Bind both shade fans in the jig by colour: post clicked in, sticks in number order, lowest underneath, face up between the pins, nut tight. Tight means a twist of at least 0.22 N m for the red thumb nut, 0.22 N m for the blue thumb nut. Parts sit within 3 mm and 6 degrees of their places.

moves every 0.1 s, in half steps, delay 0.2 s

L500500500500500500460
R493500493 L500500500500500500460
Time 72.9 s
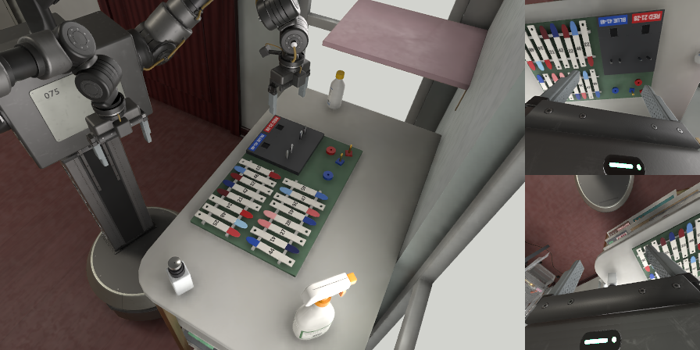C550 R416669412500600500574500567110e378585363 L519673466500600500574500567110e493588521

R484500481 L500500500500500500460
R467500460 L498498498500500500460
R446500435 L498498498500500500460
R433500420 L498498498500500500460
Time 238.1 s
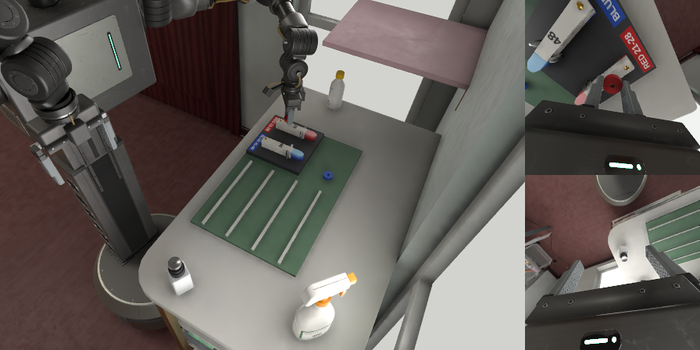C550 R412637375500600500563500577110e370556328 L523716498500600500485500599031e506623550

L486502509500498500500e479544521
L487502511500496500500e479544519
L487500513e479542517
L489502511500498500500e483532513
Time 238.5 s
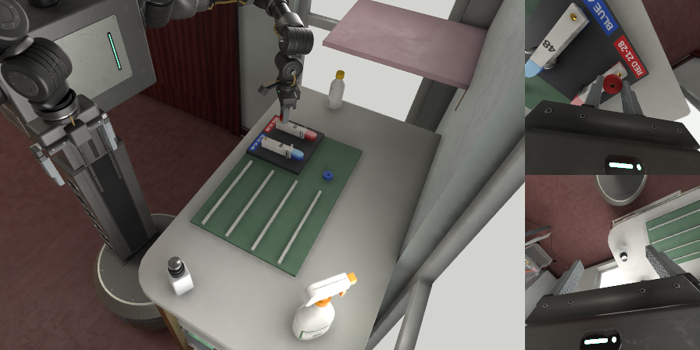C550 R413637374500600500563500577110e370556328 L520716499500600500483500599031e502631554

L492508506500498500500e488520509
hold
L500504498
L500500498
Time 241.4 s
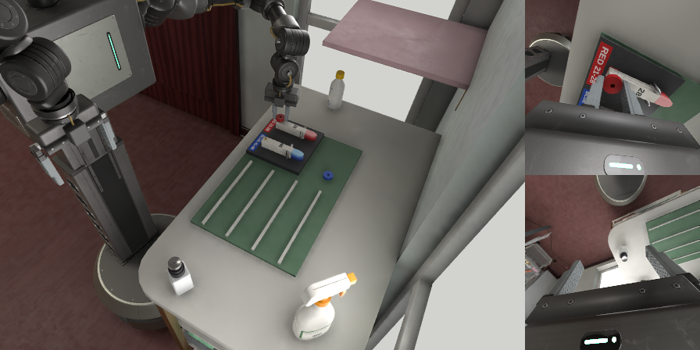C550 R412637374500600500563500577110e370556328 L518719501500600500587500450031e501632555

L500504500500620500500
L500504500500618500500
L500502500500618500500
L500502500500618500500
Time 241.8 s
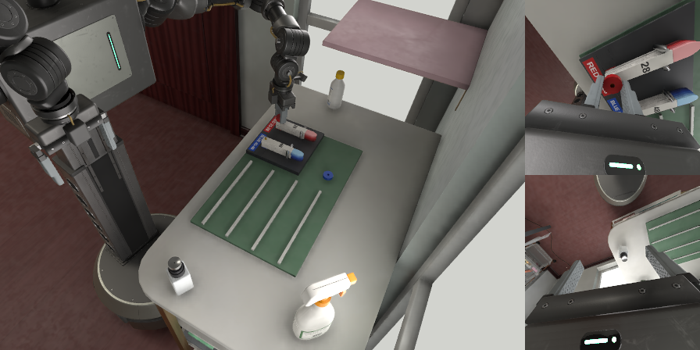C550 R412637374500600500563500577110e370556328 L518719501500600500517500402031e501632555

L500502500500620500500
L500502500500618500500
L500502500500618500500
L500502500500618500500
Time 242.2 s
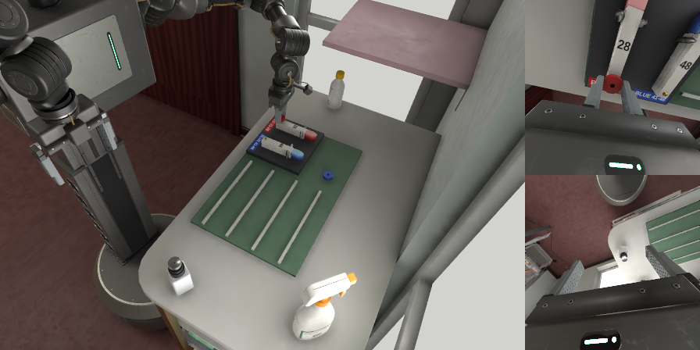C550 R412637374500600500563500577110e370556328 L518719501500600500436500423031e501632555

L500502500500618500500
L500502500500618500500e502492500
L500502500500618500500
L500502500500618500500
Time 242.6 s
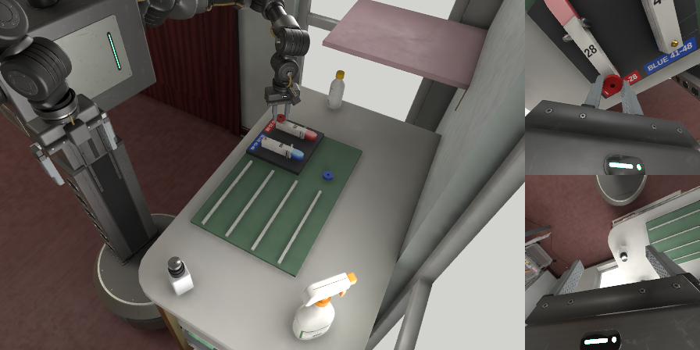C550 R412637374500600500563500577110e370556328 L518719501500600500400500498031e501631555

L500502500500612500500
L500502500500582500500
L500502500500550500500
L500500500500534500500
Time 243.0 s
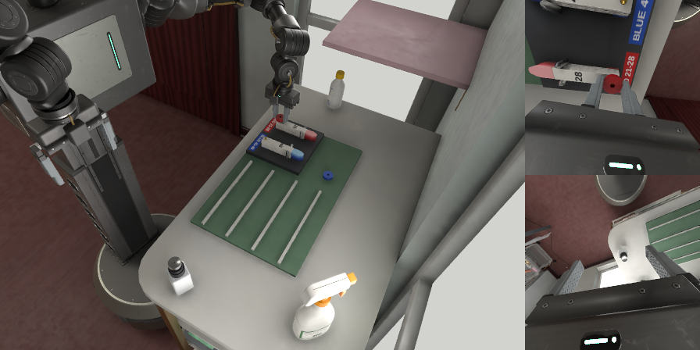C550 R412637374500600500563500577110e370556328 L518719501500600500427500568031e502631555

L500500500500530500500
L498500500500530500500
L498500500500530500500
L500500498500528500500e504486500
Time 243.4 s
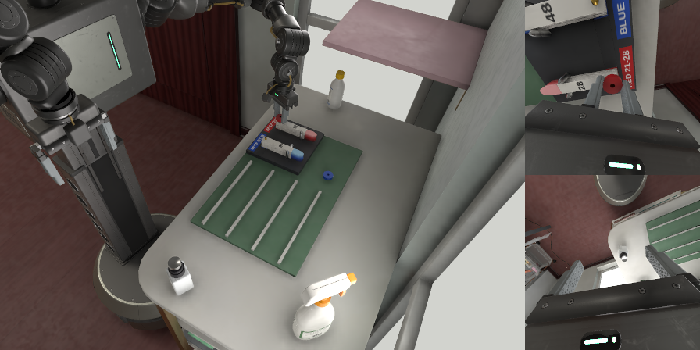C550 R412637374500600500563500577110e370556328 L518719501500600500445500584031e502631555

L500500500500520500500e508478496
hold
hold
hold
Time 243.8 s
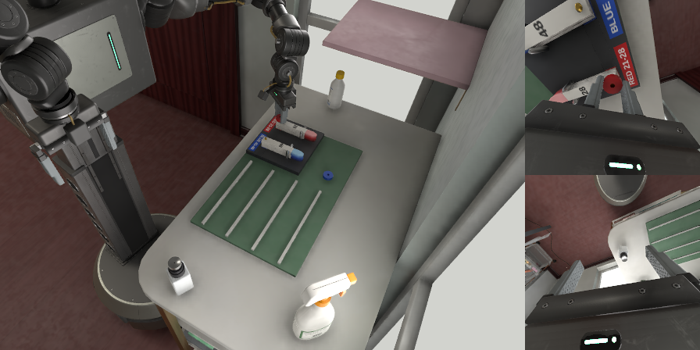C550 R412637374500600500563500577110e370556329 L518719501500600500458500591031e503628554

L498500500500500500510
L498500500500500500509
hold
hold
L500500500
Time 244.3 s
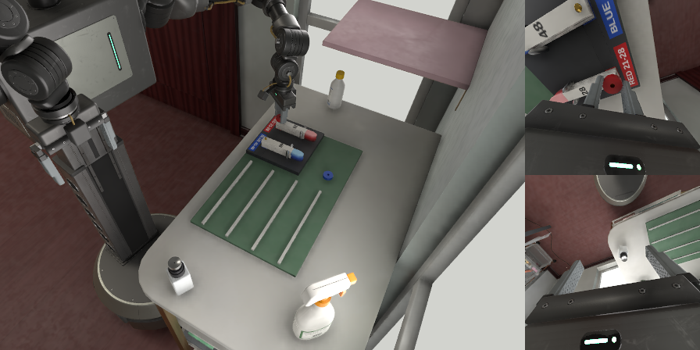C550 R412637374500600500563500577110e370556329 L518719501500600500458500591040e503628554

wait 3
L500500500500452500500
L500500500500404500500
L500500500500386500500
L498500500500384500500
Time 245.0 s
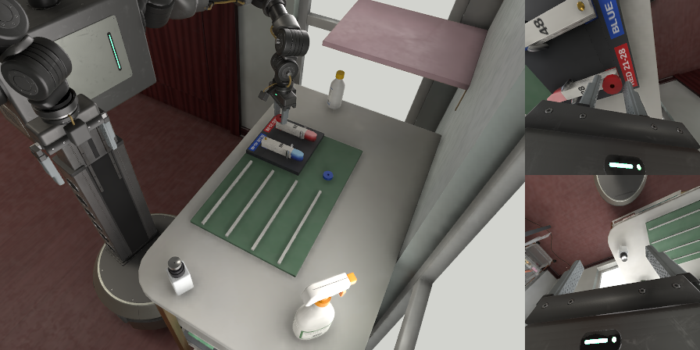C550 R412637374500600500563500577110e370556328 L518719501500600500438500579040e502628554

L498500500500384500500
L500498500500384500500
L500500500500382500500e502494498
L500500500500384500500
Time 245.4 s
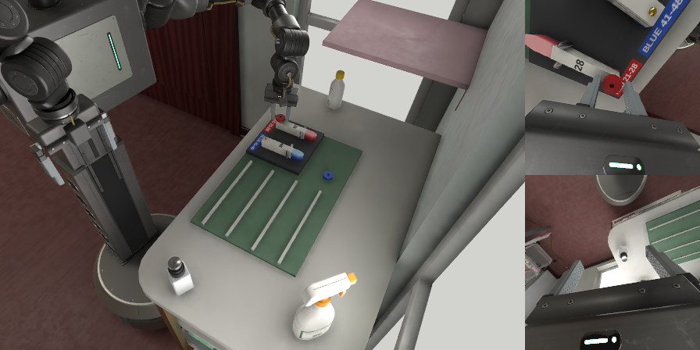C550 R412637374500600500563500577110e370556328 L518719501500600500400500504040e502629554

L500498498500384498500
L498500500500384500500
L500500500500382500500
L500500500500384500500
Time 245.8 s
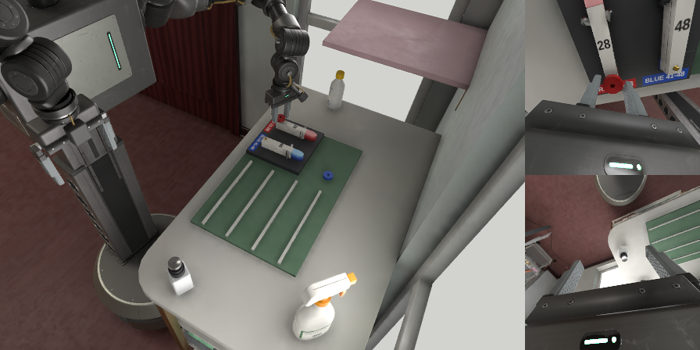C550 R412637374500600500563500577110e370556328 L518719501500600500432500427040e502629554

L500500500500384500500
L500500500500382500500
L500500500500384500500
L498500500500382500500
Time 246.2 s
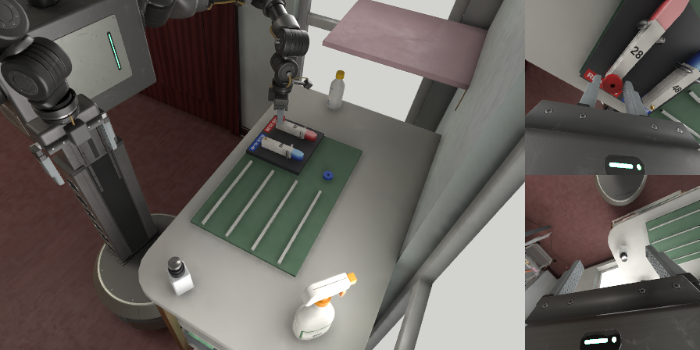C550 R412637374500600500563500577110e370556328 L518719501500600500511500401040e502629554

L498500500500384500500
L500498498500384500500
L500500500500384500500e502494500
L500500500500382500500
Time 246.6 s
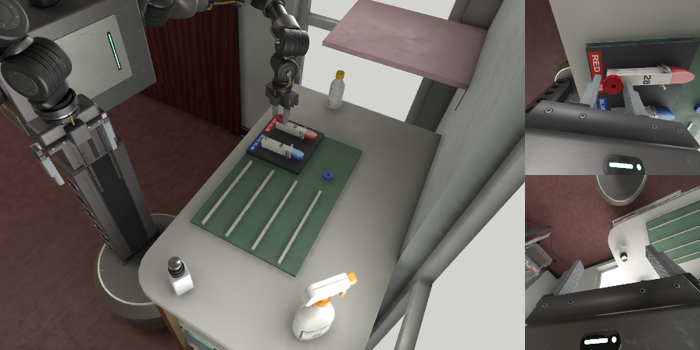C550 R412637374500600500563500577110e370556328 L518719501500600500583500444040e502630554

L500498500498384500500
L498500500500384500500
L500500500500382500500
L500500500500382500500
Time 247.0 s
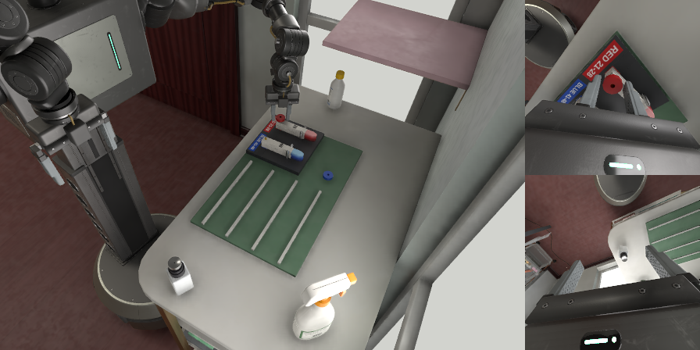C550 R412637374500600500563500577110e370556328 L518719501500600500596500527040e502629554

L500500500500384500500
L500500500498392500500
L500500500500426500500
L500500500500464500500
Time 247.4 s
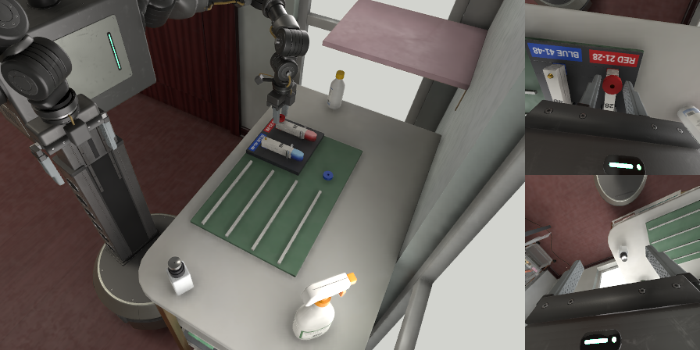C550 R412637374500600500563500577110e370556328 L518719501500600500542500591040e502630555

L500498498500484500500
L500500500500488500500
L500500500500488500500
L500500500500488500500
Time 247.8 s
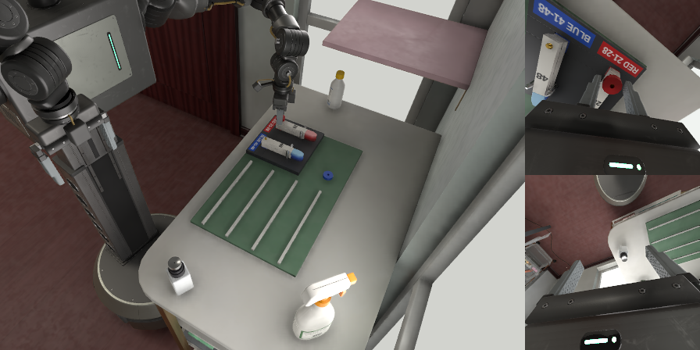C550 R412637374500600500563500577110e370556328 L518719501500600500515500599040e502630554

L498498500500488500500
L498500500500486500500
L500500500500486500500
L500500500500488500500
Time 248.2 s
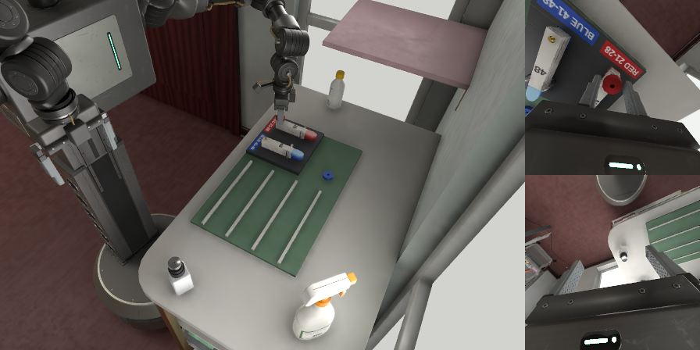C550 R412637374500600500563500577110e370556328 L518719501500600500506500600040e502630554

L500500500500488500500
L500500500500486500500
L500500500500486500500
L498500500500488500500
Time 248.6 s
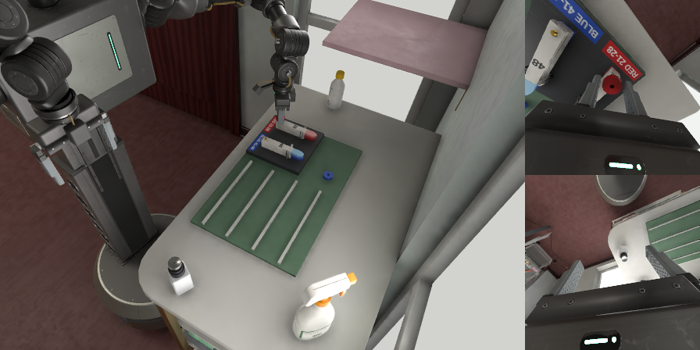C550 R412637374500600500563500577110e370556328 L518719501500600500496500600040e502630554

L500500498500488500500
L502498496500488500500e496518500
L502500496498488500500e486542505
L498502504500490500500e482542509
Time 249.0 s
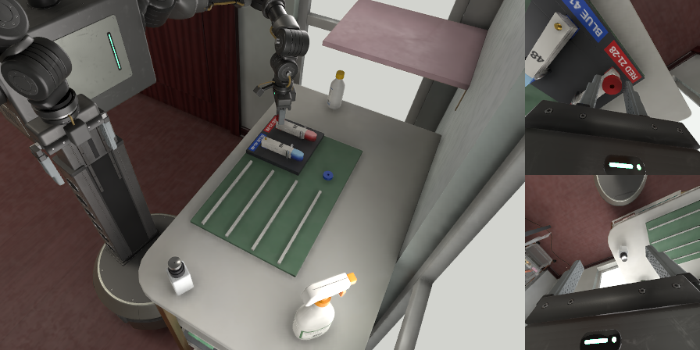C550 R412637374500600500563500577110e370556328 L518719500500600500486500599040e502632554

L498502508500494500500e488522507
hold
hold
L500498498
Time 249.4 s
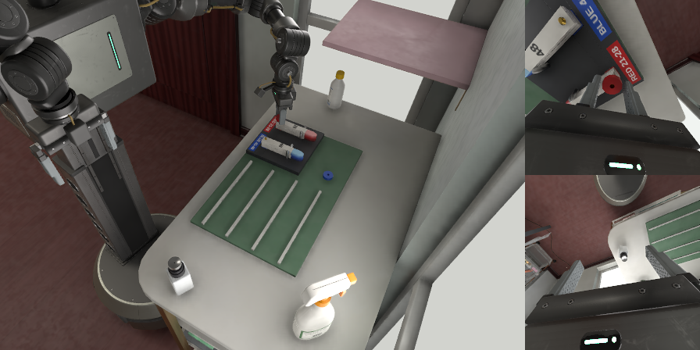C550 R412637374500600500563500577110e370556328 L518719501500600500481500598040e499637556

hold
L500498500500500500460
hold
L500500500
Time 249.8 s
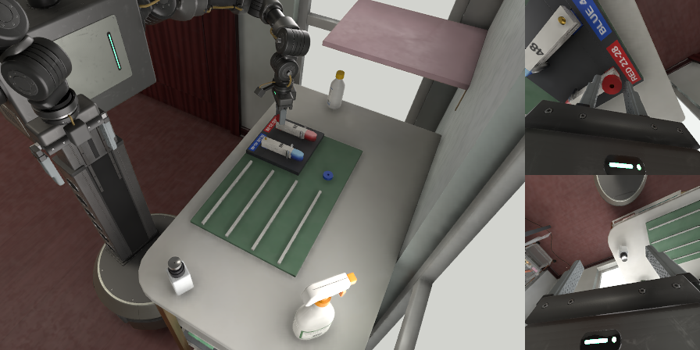C550 R412637374500600500563500577110e370556328 L518719501500600500481500598040e499637556

hold
L498500502500504500500
L498500500500542500500e508482496
L498500500502588500500e514464495
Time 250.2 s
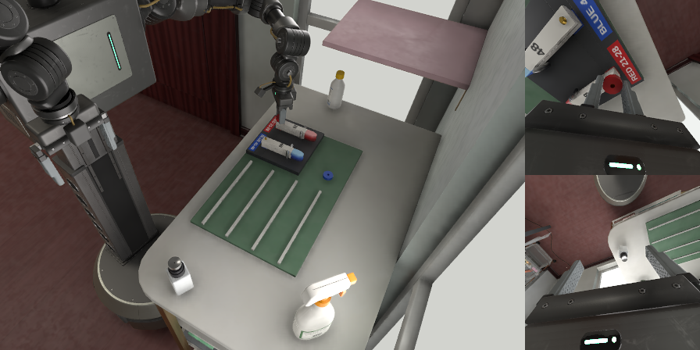C550 R412637374500600500563500577110e370556328 L518719501500600500481500598032e499637555

L498500500502612500500
L498500500500618500500e504486500
L498500500500618500500
L498500500502616500500
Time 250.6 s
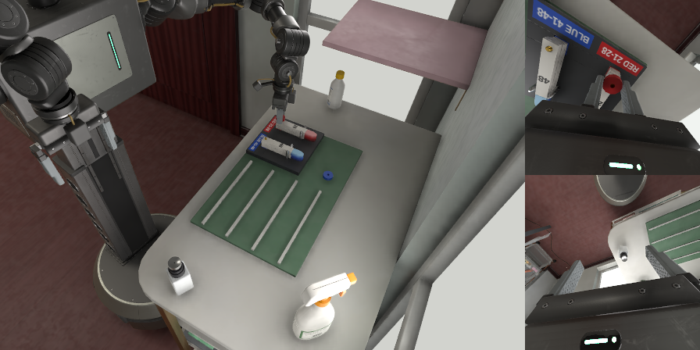C550 R412637374500600500563500577110e370556328 L518719501500600500543500590032e501632555

L498500500500618500500
L498500500500618500500
L498500500500616498500
L498500500500616498500
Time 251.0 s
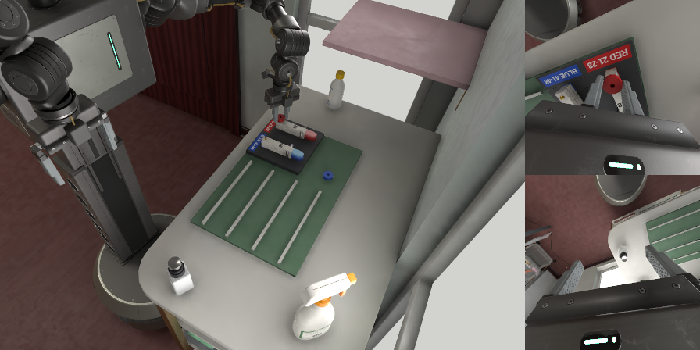C550 R412637374500600500563500577110e370556328 L518719501500600500597501526032e501632555

L498500500500618500500
L498500500500618500500
L498500500500618498500
L498500500500616498500
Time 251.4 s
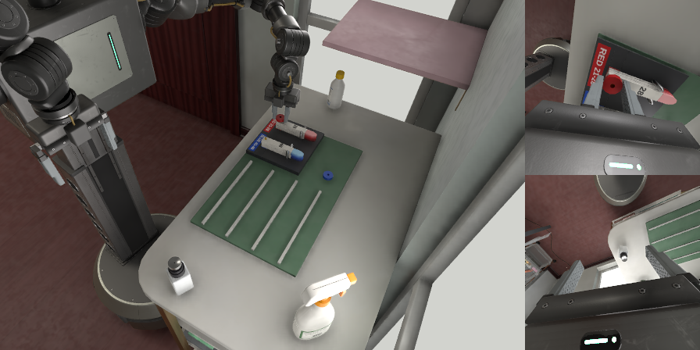C550 R412637374500600500563500577110e370556328 L518719501499600500582501443032e501632555

L500500500500616500500e502492500
L500500500500618500500
L498500500500618500500
L498500500500618500500
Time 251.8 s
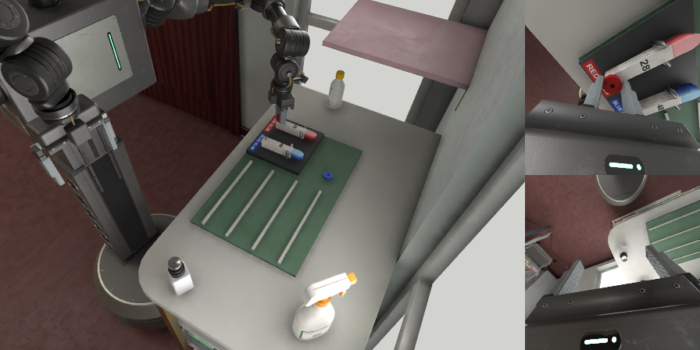C550 R412637374500600500563500577110e370556328 L518719501500600500510500400032e502631554

L498500500500618500500
L498500500500616500500
L498500500500616500500
L498500500500616500500
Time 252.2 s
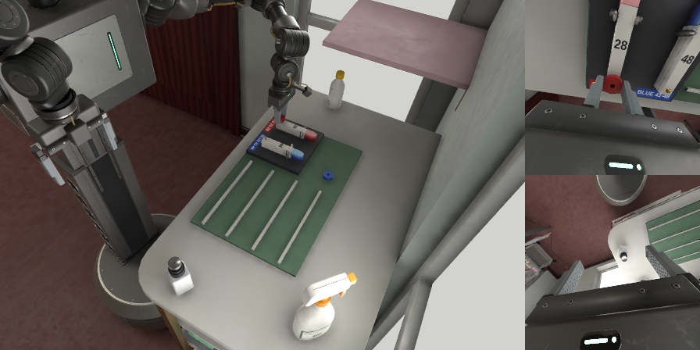C550 R413637374500600500563500577110e370556328 L518719501500600500430500429032e502631554

L498500500500616500500
L498500500500618500500
L498500500500616500500
L498500500500612500500
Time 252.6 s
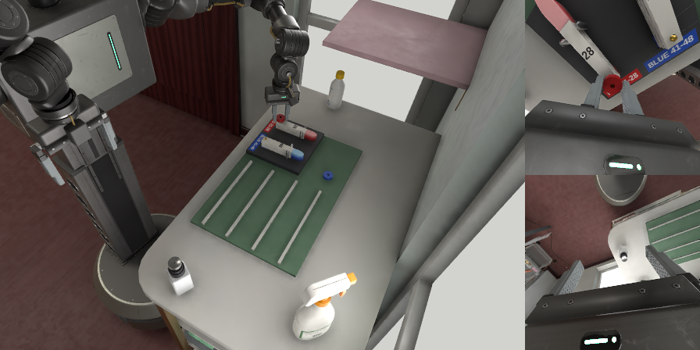C550 R412637374500600500563500577110e370556328 L518719501500600500400500507032e502631555

L498500500500580500500
L498500500500538500500
L498500500500516500500
L498500500500510500500
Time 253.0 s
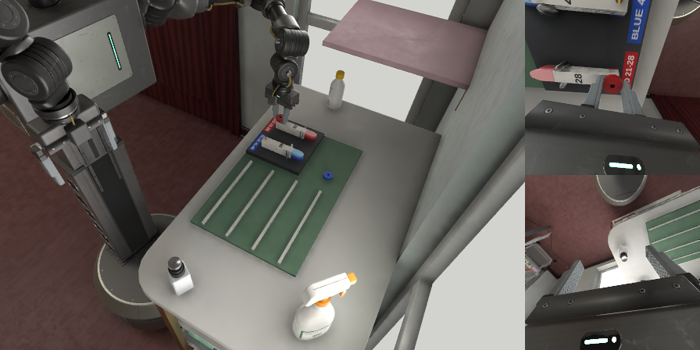C550 R412637374500600500563500577110e370556328 L518719501500600500426500568032e501631555

L498500500500510500500
L498500500500510500500
L498500500500510500500
L498500500500512500500
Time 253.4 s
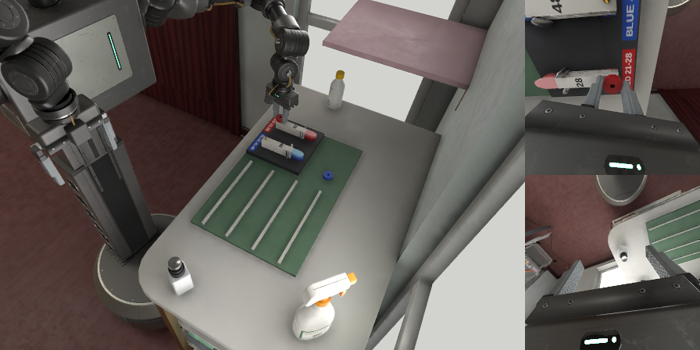C550 R412637374500600500563500577110e370556328 L518719501500600500433500574032e501631555

L498500500500512500500
L498500500500510500500
L498500500500510500500
L498500500500510500500
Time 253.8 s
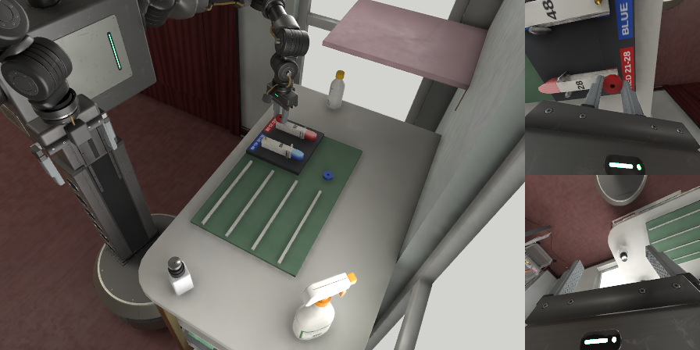C550 R412637374500600500563500577110e370556328 L518719501500600500439500580032e501631555

L498500500500510500500
L498500500500510500500
L498500500500512500500
L498500500500512500500
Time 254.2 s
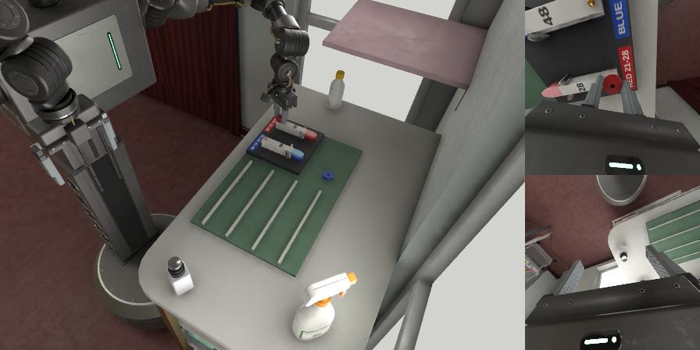C550 R412637374500600500563500577110e370556328 L518719501500600500446500584032e501631555

L498500500500510500500
L498500498500510500500e508484494
L498502494500512500500e515466487
L498500498500512500500e515458487
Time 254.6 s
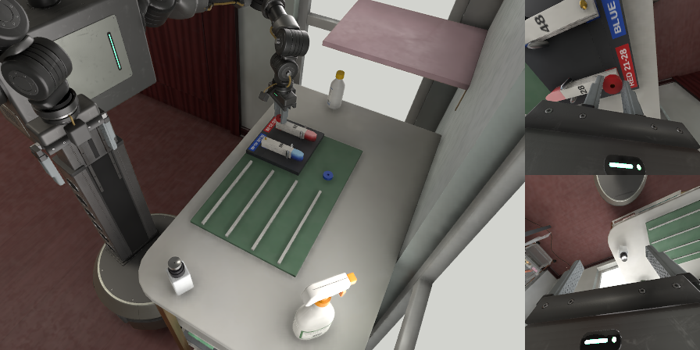C550 R412637374500600500563500577110e370556328 L518719501500600500453500589032e502630554

L498500500e510468492
L498500500500502500500e504484498
hold
hold
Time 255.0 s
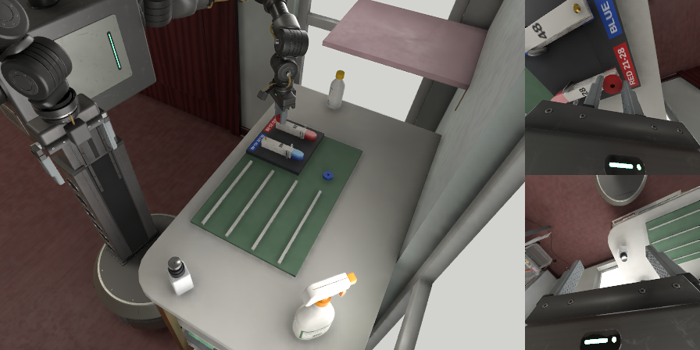C550 R412637374500600500563500577110e370556328 L518719501500600500460500591032e504623553

L498500500500498500510
L498500500500498500508
hold
L500500500500500500500
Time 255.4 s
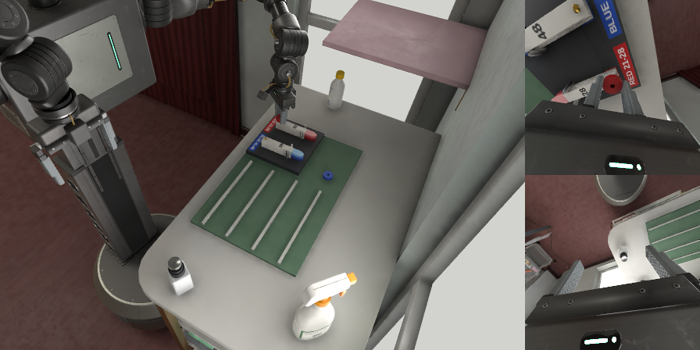C550 R412637374500600500563500577110e370556328 L518719501500600500460500592034e504623553

hold
L500500500500470500500
L500500500500424500500
L500498500500394500500
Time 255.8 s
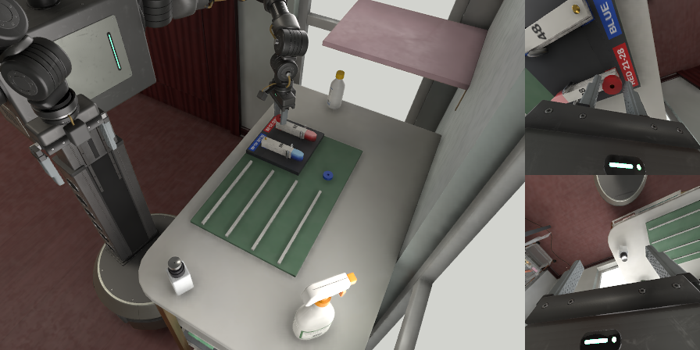C550 R412637374500600500563500577110e370556328 L518720501500600500458500591040e504623553

L502498498500384500500
L500500500500382500500
L500500500500384500500
L500500500500384500500
